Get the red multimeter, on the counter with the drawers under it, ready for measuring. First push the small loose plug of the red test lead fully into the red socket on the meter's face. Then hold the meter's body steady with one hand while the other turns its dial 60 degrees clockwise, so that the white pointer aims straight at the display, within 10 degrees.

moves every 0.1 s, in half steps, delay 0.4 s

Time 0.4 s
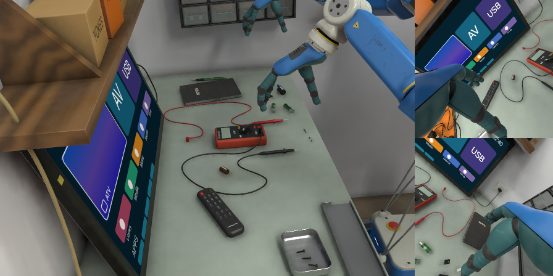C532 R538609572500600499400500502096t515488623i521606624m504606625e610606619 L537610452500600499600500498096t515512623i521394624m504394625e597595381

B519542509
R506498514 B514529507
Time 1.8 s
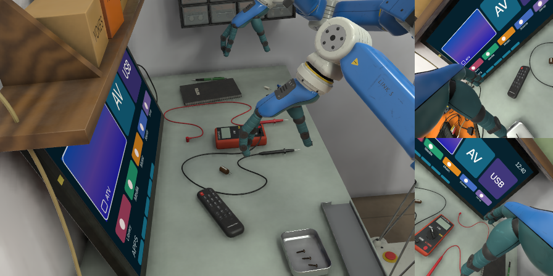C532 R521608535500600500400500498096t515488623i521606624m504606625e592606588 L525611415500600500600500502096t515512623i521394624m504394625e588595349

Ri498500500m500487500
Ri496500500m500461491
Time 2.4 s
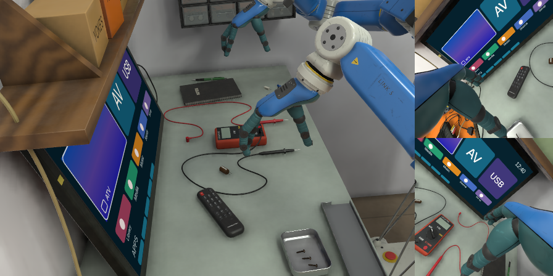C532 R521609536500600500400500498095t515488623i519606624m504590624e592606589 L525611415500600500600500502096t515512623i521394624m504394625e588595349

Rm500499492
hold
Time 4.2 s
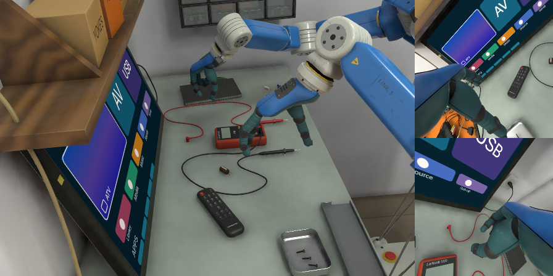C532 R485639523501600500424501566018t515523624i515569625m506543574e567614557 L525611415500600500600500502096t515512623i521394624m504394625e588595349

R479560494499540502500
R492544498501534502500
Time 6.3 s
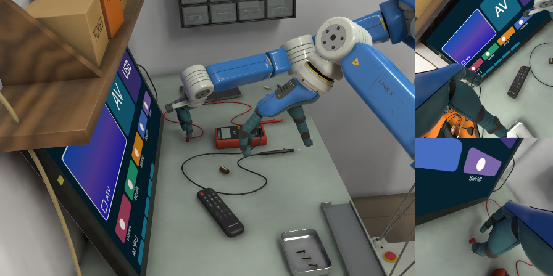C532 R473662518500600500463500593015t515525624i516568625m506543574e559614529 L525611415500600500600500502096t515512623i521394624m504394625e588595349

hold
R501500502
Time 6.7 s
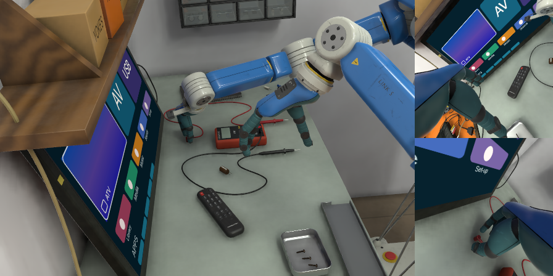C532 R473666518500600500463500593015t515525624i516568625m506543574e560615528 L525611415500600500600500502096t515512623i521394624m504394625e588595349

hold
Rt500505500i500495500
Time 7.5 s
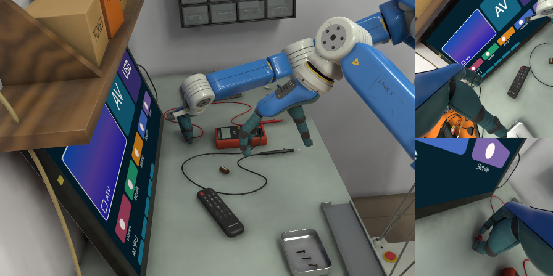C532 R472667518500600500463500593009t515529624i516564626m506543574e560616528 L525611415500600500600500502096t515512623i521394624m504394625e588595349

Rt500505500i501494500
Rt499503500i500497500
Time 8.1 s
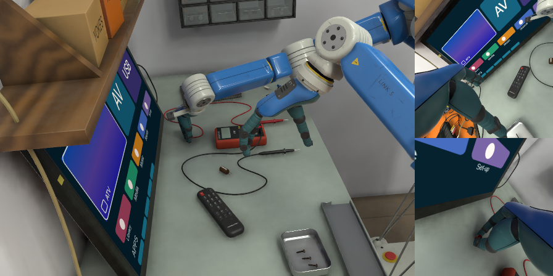C532 R472667518500600500463500593000t515535625i516557627m506543574e560616528 L525611415500600500600500502096t515512623i521394624m504394625e588595349

R504482501t502512496m500500497
R506470502500496500500m500500497
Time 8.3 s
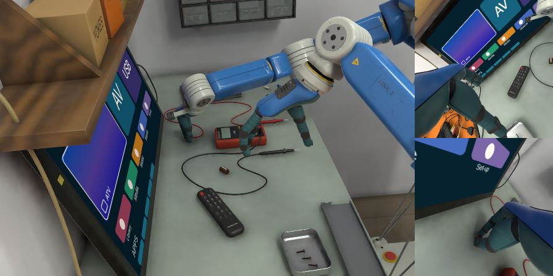C532 R472667518500600500463500593000t515535624i516556626m506543574e560616528 L525611415500600500600500502096t515512623i521394624m504394625e588595349

R510460503500484500500m500500497e502496536
R526456505498474499500
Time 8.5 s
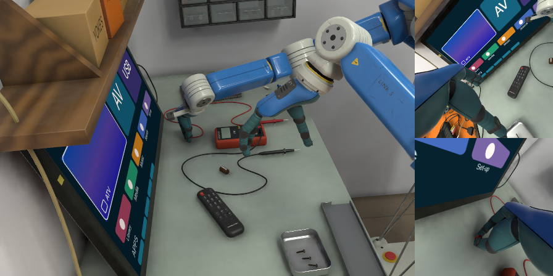C532 R472667518500600500463500593000t515536624i516555625m507544572e560616528 L525611415500600500600500502096t515512623i521394624m504394625e588595349

R549456512498466499500t501510497m500500497
R568462516498462499500
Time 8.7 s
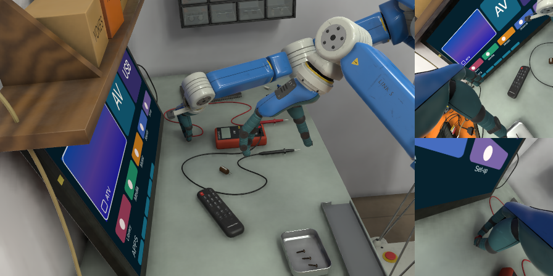C532 R473664518500600500462500593000t515536624i516556625m506544569e560615529 L525611415500600500600500502096t515512623i521394624m504394625e588595349

R577466516500460500500
R580472513500460500500m500500497
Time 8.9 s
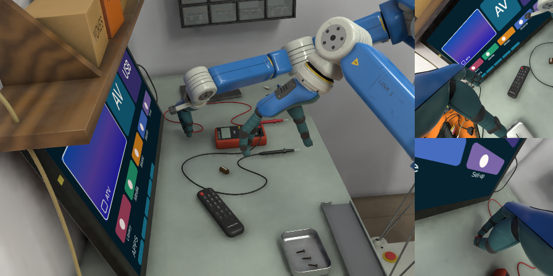C532 R474661518500600501457499590000t516536624i516556625m506544568e560615531 L525611415500600500600500502096t515512623i521394624m504394625e588595349

R583478508501460498500e549512583
R584484504499460498500
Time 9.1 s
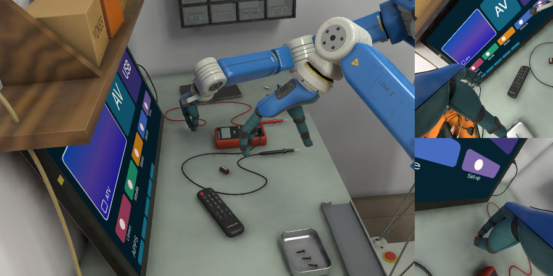C532 R481656520500600500443500582000t515536624i516556625m506544566e565619546 L525611415500600500600500502096t515512623i521394624m504394625e588595349

R585490500499460498500m500501499
R585494496499460498500
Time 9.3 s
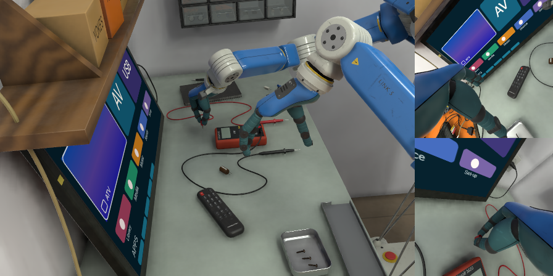C532 R489654521499600500432499573000t515536624i516556625m506544565e570622556 L525611415500600500600500502096t515512623i521394624m504394625e588595349

R585496496501460498500
R581498495500460500500
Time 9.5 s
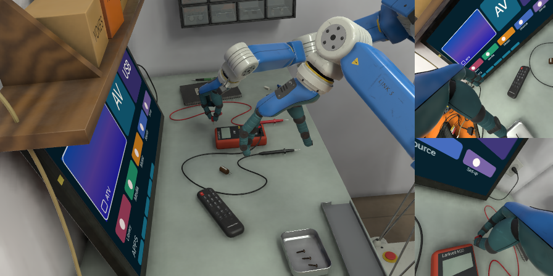C532 R497652522499600500422499563000t515536624i516556625m506544564e575623564 L525611415500600500600500502096t515512623i521394624m504394625e588595349

R574500495498460499500
R565502492499460498500e547490545
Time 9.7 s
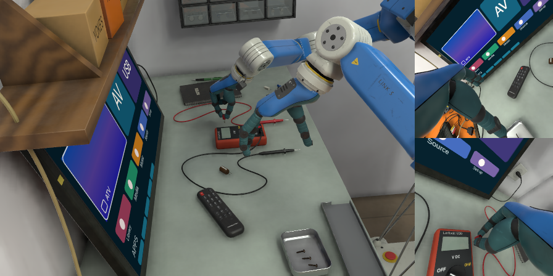C532 R504652521500600500416500554000t515536624i516556625m506544563e578624567 L525611415500600500600500502096t515512623i521394624m504394625e588595349

R553506490501460498500e541486539
R541508489500462500500
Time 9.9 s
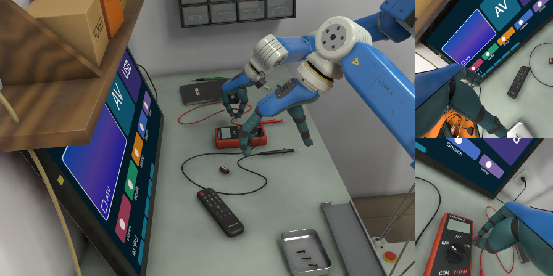C532 R512652521500600501409499542000t515536624i516556625m507545563e584624573 L525611415500600500600500502096t515512623i521394624m504394625e588595349

R529508492498468499500
R518504495498478499500
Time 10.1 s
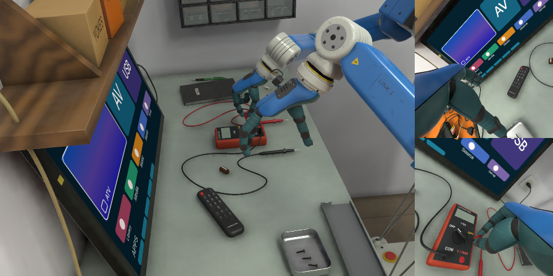C532 R521652520500600500403500525000t515536624i516556625m507545563e592624581 L525611415500600500600500502096t515512623i521394624m504394625e588595349

hold
R502498499
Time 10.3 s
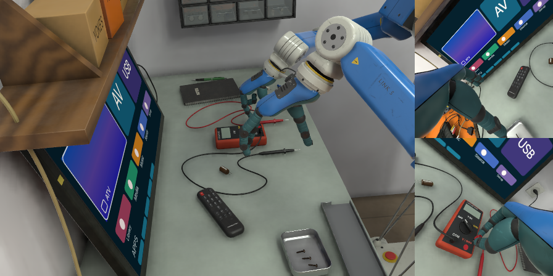C532 R525653519500600501401500511000t515536624i516556625m507545563e596623585 L525611415500600500600500502096t515512623i521394624m504394625e588595349

hold
hold
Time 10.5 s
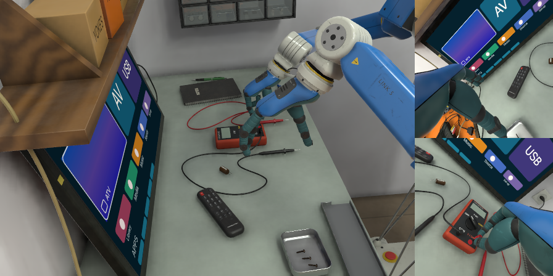C532 R527654519500600500400500503000t515536624i516556625m507545563e598622586 L525611415500600500600500502096t515512623i521394624m504394625e588595349

R500506500
R500514500
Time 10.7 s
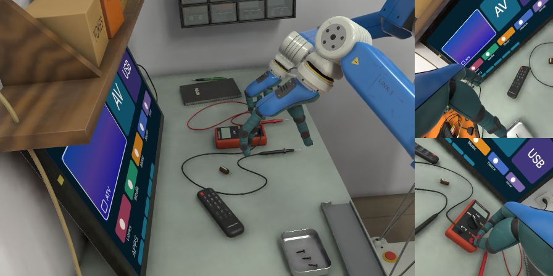C532 R527654518500600500400500501000t515536624i516556625m507545563e599622587 L525611415500600500600500502096t515512623i521394624m504394625e588595349

R500518500
R502516499
R502512499
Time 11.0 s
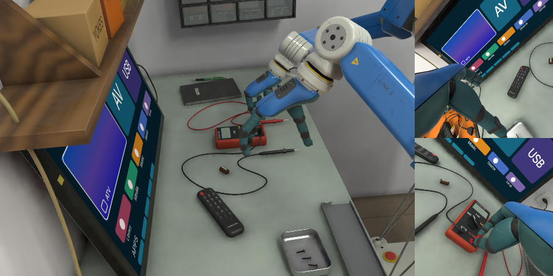C532 R527654518500600500400500502000t515536624i516556625m507545563e599622586 L525611415500600500600500502096t515512623i521394624m504394625e588595349

R502508501
R500508500
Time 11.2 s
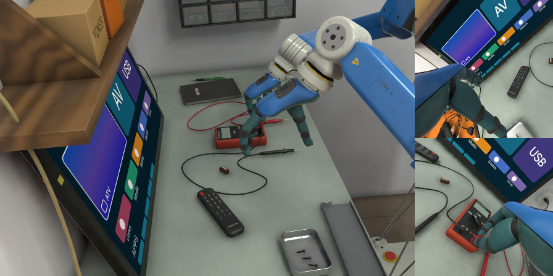C532 R527657518500600500400500502000t515536624i516556625m507545563e599623586 L525611415500600500600500502096t515512623i521394624m504394625e588595349

R502510501
R502510499
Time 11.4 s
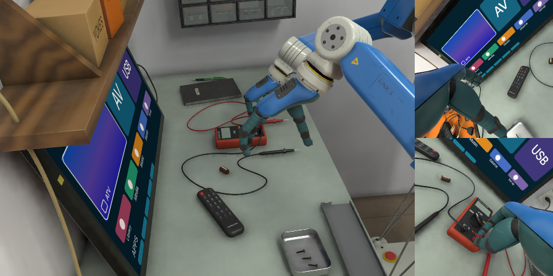C532 R527658518500600500400500502000t515536624i516556625m507545563e599623586 L525611415500600500600500502096t515512623i521394624m504394625e588595349

R502510501
hold
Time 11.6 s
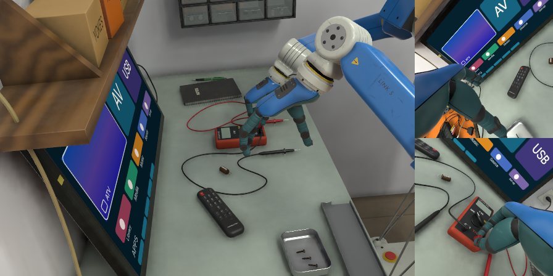C532 R527659518500600500400500502000t515536624i516556625m507545563e600624586 L525611415500600500600500502096t515512623i521394624m504394625e588595349

R502506501
R502502501
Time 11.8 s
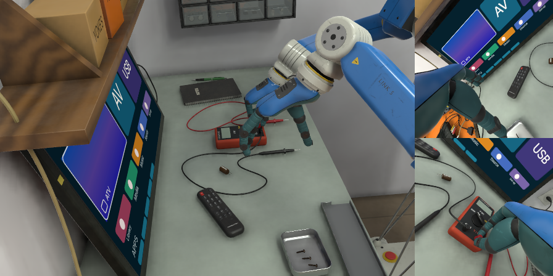C532 R527660518499600500400499502000t515536624i516556625m507545563e600625586 L525610415500600500600500502096t515512623i521394624m504394625e588595349

R502496501
R502492501
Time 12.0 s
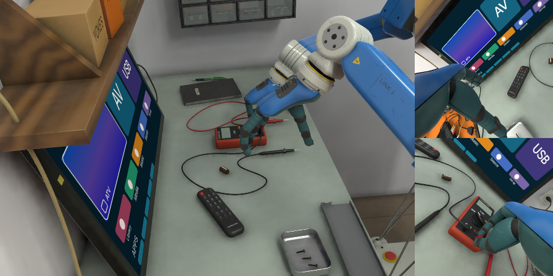C532 R527660518499600500400499502000t515536624i516555625m507545563e600625586 L525610415500600500600500502096t515512623i521394624m504394625e588595349

R502490501t503511496
R502490501
hold
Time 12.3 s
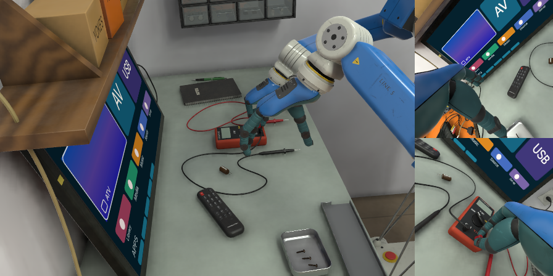C532 R527660518500600500400500502000t515536624i516556625m507545563e600624586 L525611415500600500600500502096t515512623i521394624m504394625e588596349

hold
hold
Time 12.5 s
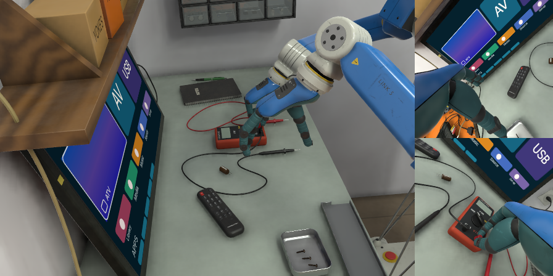C532 R527659518500600500400500502000t515536624i516556625m507545563e600624586 L525611415500600500600500502096t515512623i521394624m504394625e588596349

hold
hold
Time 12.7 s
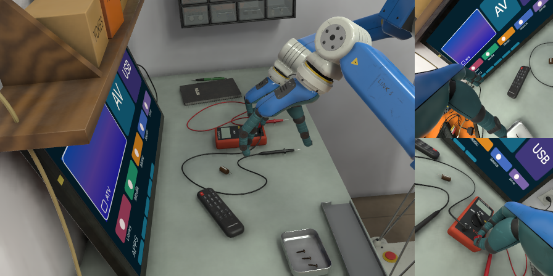C532 R527659518500600500400500502000t516536624i516556625m507545563e600624586 L525611415500600500600500502096t515512623i521394624m504394625e588595349

hold
R502500499t501506498i501493498 L503500511500502500500t500491501i500509501m500509500
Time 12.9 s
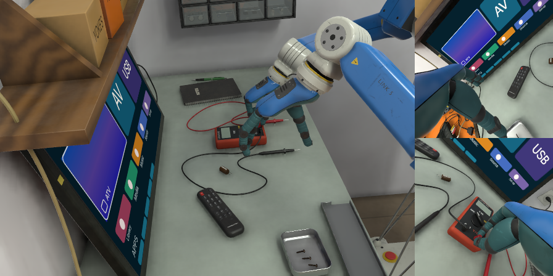C532 R527659518500600500400500502000t516536624i516556625m507545563e600624586 L525611415500600500600500502096t515512623i521394624m504394625e588595349

R502502499t500501500i500499500 L501504523500506500500t500489501i500512501m500512500
R502498501t500498500i500502500 L501510540500508500500t500487501i500514501m500512500
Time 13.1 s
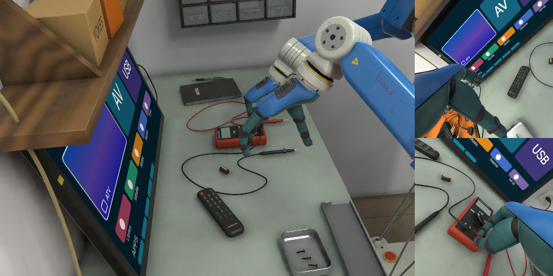C532 R527659518500600500400500502000t516536624i516556625m507545563e600624586 L525611415500600500600500502096t515512623i521394624m504394625e588595349

R502490501t500497500i499504500 L497514551500508500500t500488500i500511500m500512500
R502486501t500493500i499509500m500500502 L497518562500508500500t500488500i500511500m500512500
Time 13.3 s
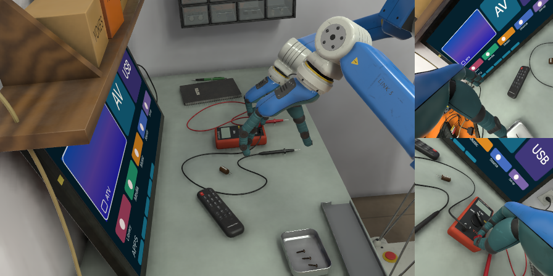C532 R527659518500600500400500502000t516536624i516556625m507545563e600624586 L525611415500600500600500502096t515512623i521395624m504394625e588595349

R502486501500498500500t500480500i499521500m500501504 L497518568500510500500t500488500i500510500m500512500
R500482500500488500500t500470500i499530500m500500505 L499518568499510502500t500488500i500511500m500512500
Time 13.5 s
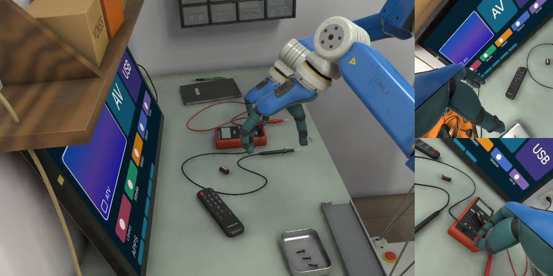C532 R527659518500600500400500502001t516534624i516557626m507545563e600624586 L524612419501600500600499499081t515501624i521407626m504405625e586596351

R500478500499478498500t499464499i499535499m500497505 L499518568501510502500t500489500i500512500m500512500
R494472500497468497500t499471498i500526498m500498507 L498520570502508501500t500490500i500512500m500512500
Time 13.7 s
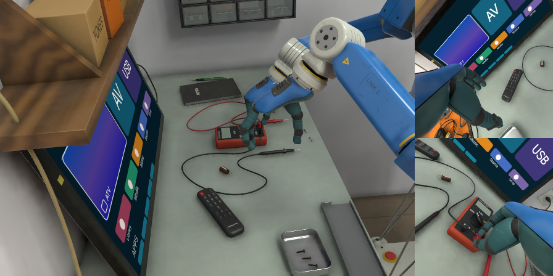C532 R527658518500600500400500502004t516533624i516558626m507545563e600624586 L524613424501600500600499497070t515496624i521412626m504410625e584597353

R488472499497464497500i501518497 L499520568500508500500t500491500i500506500m500505500
R478478496497462497500i501508498 L499518568500510500500t500498500i500505500m500505500
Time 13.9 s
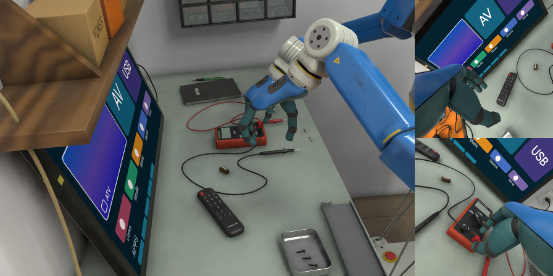C532 R527657518500600500400500499029t516517625i515577626m507545567e599623587 L523616432501600499600499493052t515487625i521420626m504419625e578599359

R472486496497460497500 L499518568500510500500t500497500m500503500
R468492495497460497500 L499520568502510501500t500498499i500503499m500502499
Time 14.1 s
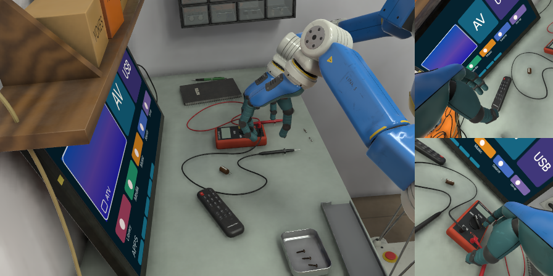C532 R526654518501600499401501488060t515495624i514598625m507543570e600620588 L523618439500600500599500490038t515481625i521428626m504427625e575601364

R466496494497460497500m500500501 L499520568501510502500t501488498i500508498m500504499
R467498492496460499500 L497520568502508501500t500497499i500503499m500501499
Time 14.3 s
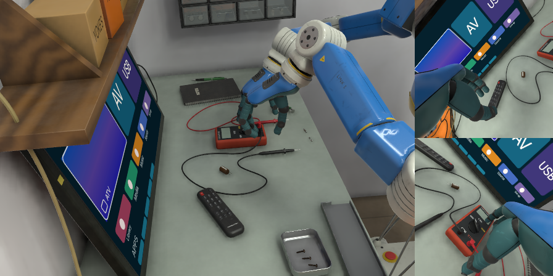C532 R525652518502600499402502478070t515489623i515604624m507543573e600619589 L523620445500600499599499488032t515477625i521430626m504429625e573602367

R467498492496460499500 L497518566500508500500t500492498i500505499m500503499
R468498495497462497500 L497518566500508500500t499504501i500496501m500499501
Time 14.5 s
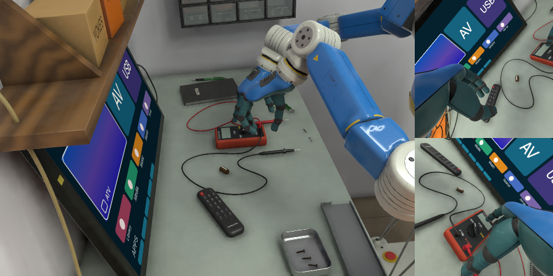C532 R521651517504600498408503461072t515488623i515606624m507543574e597617588 L522623454501600500599499483029t515476624i521433626m504432625e569603374

R467498492497460497500 L499518568499510502500e482500549
R467498492497460497500 L499518566501510502500
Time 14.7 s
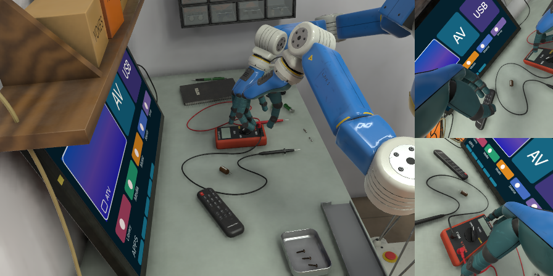C532 R517651517505600497414503448072t515488623i515606624m507543574e595616587 L522625461500600500598500480019t516470623i521437624m504434624e566605379

R467496492497460497500 L499518568502510501500
R469496493497462497500 L499520566502510501500i500499500
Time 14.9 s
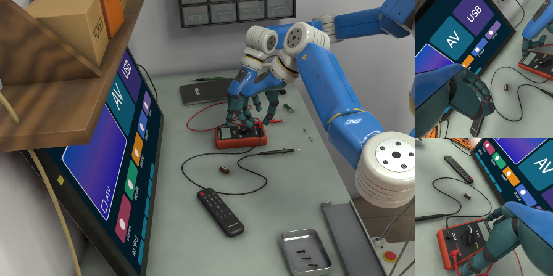C532 R514651516507600497422503437072t515488623i515606624m506543574e592616585 L521627468501600500597499477018t516469623i521437624m504434624e564605385

R467498492498460499500 L497520568502510501500
R467500492498460499500 L497518566500508500500
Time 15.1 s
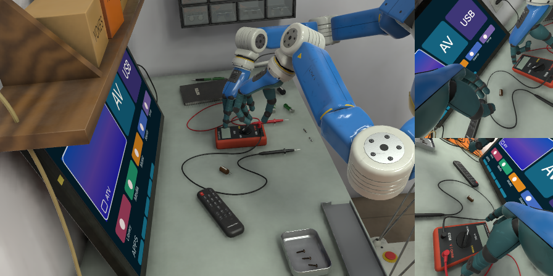C532 R510652515509600497432503427072t515488623i515606624m506543574e588616582 L521629475500600499596500474025t515473624i521434625m504433625e562605390

R469502493499460498500 L499518566500508500500
R473506494497462497500 L500520565501510502500
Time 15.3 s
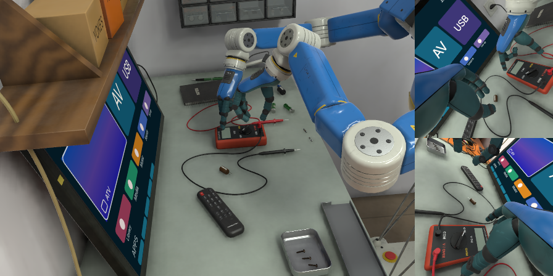C532 R507652515511599497443503418072t515488623i515606624m506543574e584616578 L520632482500600500596500470025t515473624i521433625m504433625e561606396

R479510494497460497500 L498524564501510502500
R487514494499460498500 L497528562502508501500
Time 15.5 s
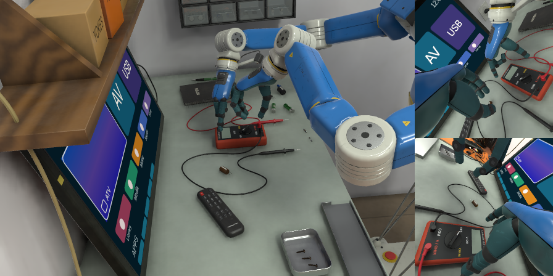C532 R504652514511599497452503412072t515488623i515606624m506543574e581616576 L520634487501600500595499468026t515474624i521433625m504433625e561606398

R493514496498462499500 L495532559502508501500
R497510497498466499500 L495538553502510501500
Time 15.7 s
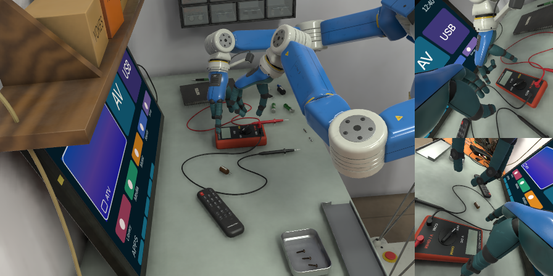C532 R500653514513599498468502405072t515488623i515606624m506543574e574615568 L519636496500600500593500464026t515474624i521433625m504433625e560607407

R501506498499472498500 L495542544499510502500
R502500499501484498500 L495542530500508500500
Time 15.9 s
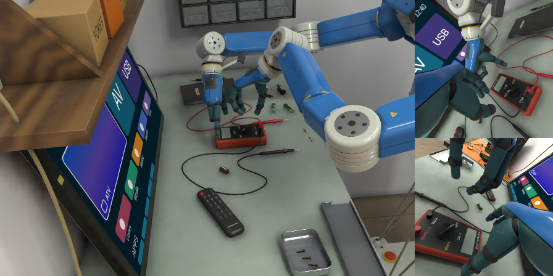C532 R499655513515599499482501402072t515488623i515606624m506543574e570614562 L519639503500600500592500462026t515474624i521433625m504433625e560608413

L495540517502508501500e504510514
L496530507502508501500e503508503
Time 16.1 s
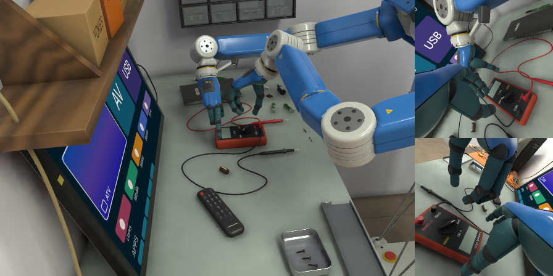C532 R498656513515599499495500400072t515488623i515606624m506543574e567613558 L518644508500600500591500458026t515474624i521433625m504433625e560609417

L499520504501508502500
L502508501
